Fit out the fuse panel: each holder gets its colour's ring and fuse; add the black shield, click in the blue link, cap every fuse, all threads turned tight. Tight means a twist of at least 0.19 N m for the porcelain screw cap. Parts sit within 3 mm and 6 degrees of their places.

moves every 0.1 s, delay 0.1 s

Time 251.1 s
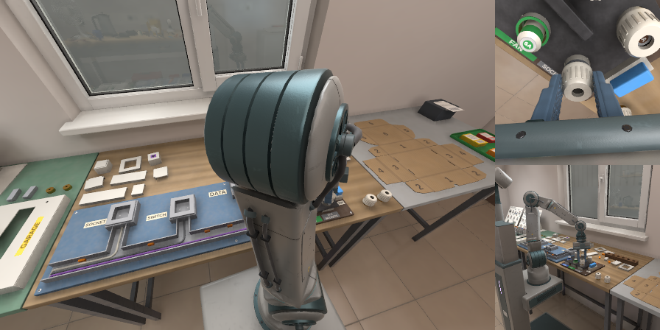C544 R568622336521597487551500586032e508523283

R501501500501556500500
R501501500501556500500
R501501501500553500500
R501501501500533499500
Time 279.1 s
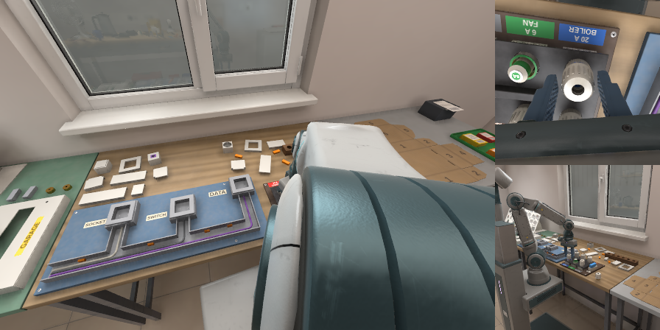C544 R537623328501600500416500445043e516523254

R500500500500440500500
R500500500501441500500
R500500500501441500500e509500497
R500500500500440500500
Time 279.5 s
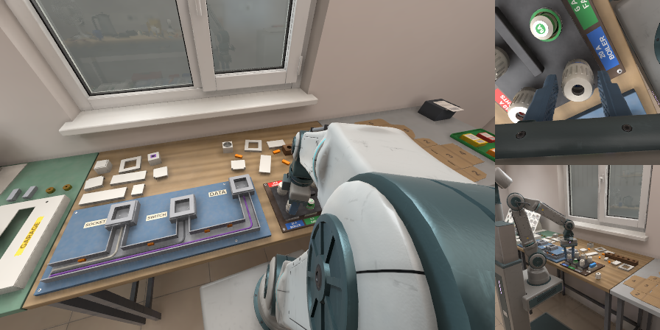C544 R537623329501600500491500400043e522523252

R500500500500444500500
R501500500500465500500
R500500500500488500460
R500500500500499500460
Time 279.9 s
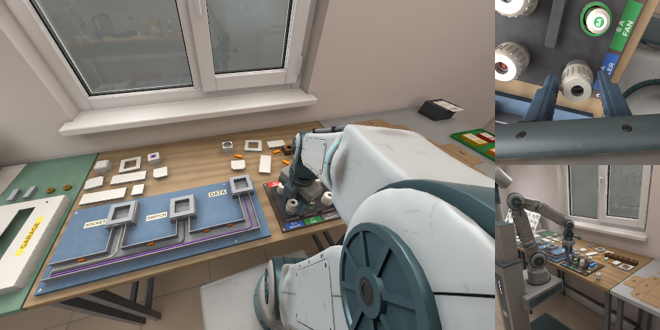C544 R537623329500600500561500421043e526523252

R500500500500500500467
hold
R500500500500505500500
R500500500500525500500
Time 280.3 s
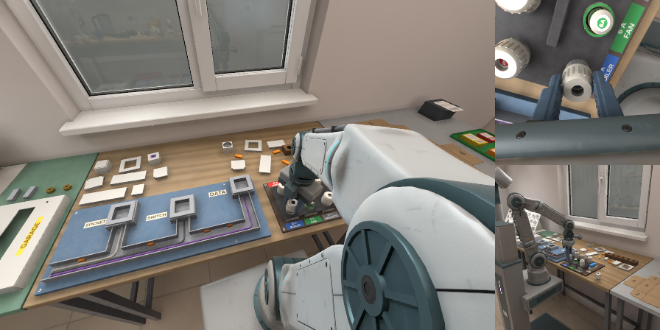C544 R537623329500600500562500422032e527523252

R500501500500547500500
R500501500500558500500
R500501500500560500500e485500503
R500501500500560500500
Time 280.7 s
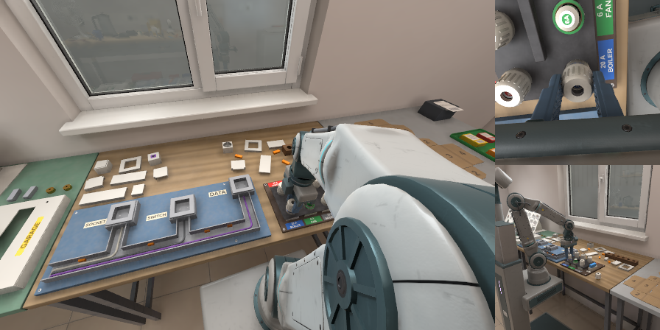C544 R537623329500600500508500400032e523523252

R500501500500559500500
R500501501500559500500
R500501501500560500500
R500501501500560500500e485501505
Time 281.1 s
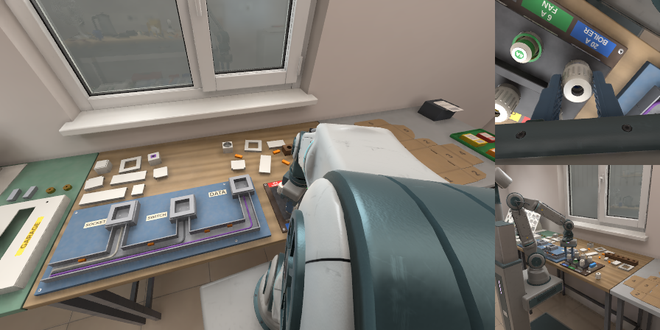C544 R537623328501600500427501431032e518523253

R500501501500560500500
R500501501500560500500
R501501501500559500500
R501501501500559500500
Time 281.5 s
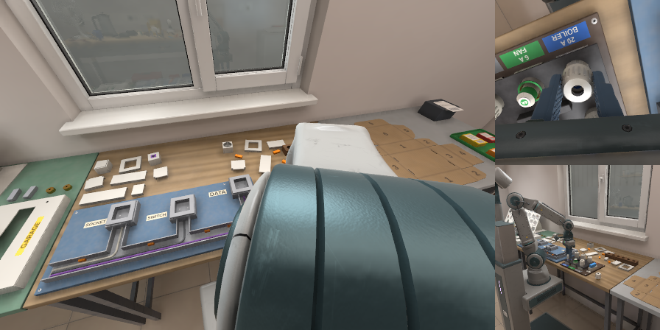C544 R537623328501600500401501514032e511524255

R501501501500560500500e483502507
R501501501500560500500
R501501501500559500500
R501501501500559500500e481504509
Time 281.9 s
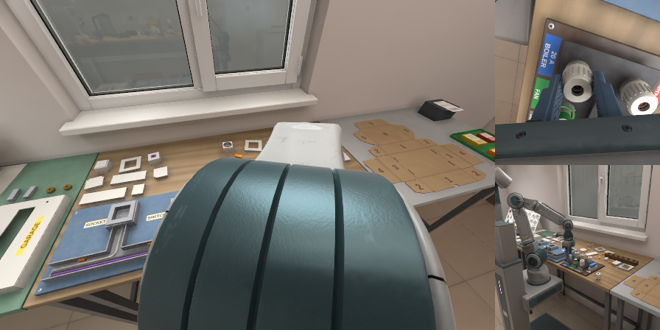C544 R537623328501600500449501586032e505524257

R501501501500560500500
R501501500500560500500
R501501500500560500500e475507512
R501501500500560500500
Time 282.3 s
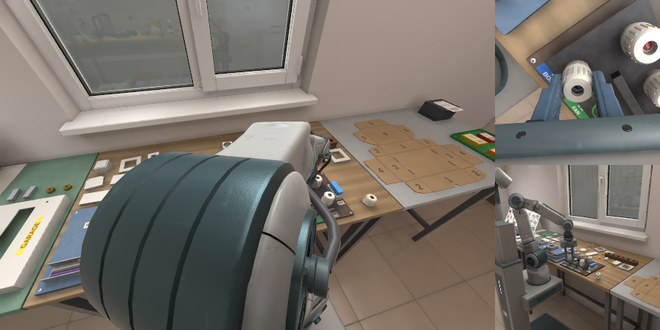C544 R537623328501600500535500594032e496526261

R501501500500559500500
R501500500500559500500e467514519
R501500500500556500500
R501500500500535500500
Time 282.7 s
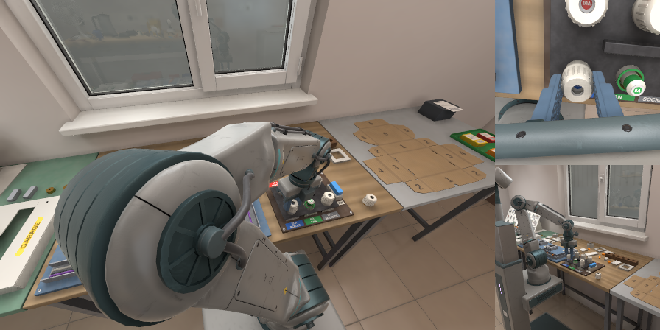C544 R537624328500600500595500531032e483531267

R501500500500512500500
hold
R501500500500500500500
R501500500500500500511
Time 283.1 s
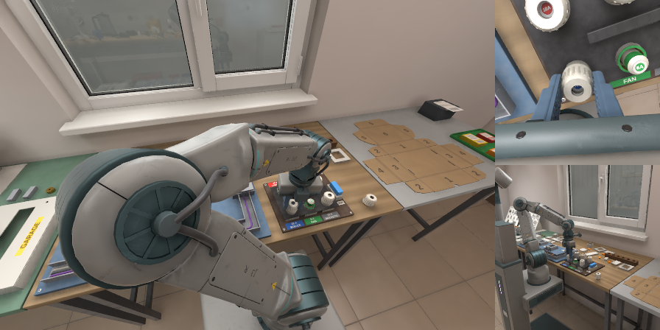C544 R537624328500600500600500500032e478534271

hold
R500500500
hold
R500500500500495500500
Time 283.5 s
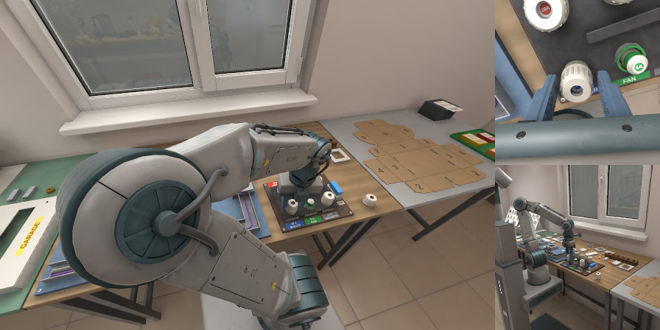C544 R537624328500600500600500500043e478534271

R500500500500475500500
R500500500500453500500
R500500499500442500500e530487482
R500500500500441500500
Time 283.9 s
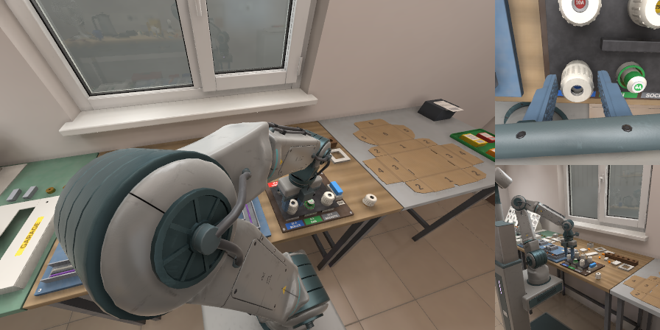C544 R537624328501600500589500546043e485530267

R500500500500441500500
R501500500500441500500
R500500500500441500500e522494490
R500500500500440500500
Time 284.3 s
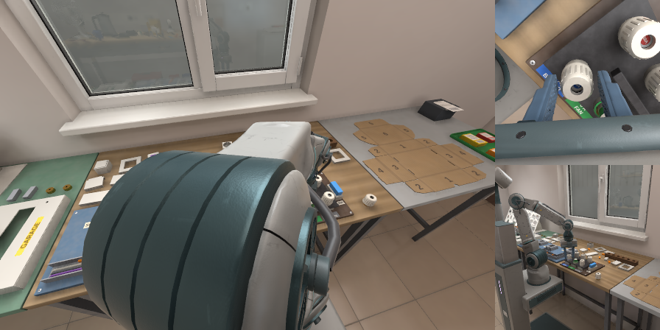C544 R537624328501600500520500598043e497526260

R500500500500440500500
R500500500500441500500
R500500500500441500500e515498495
R500500500500441500500
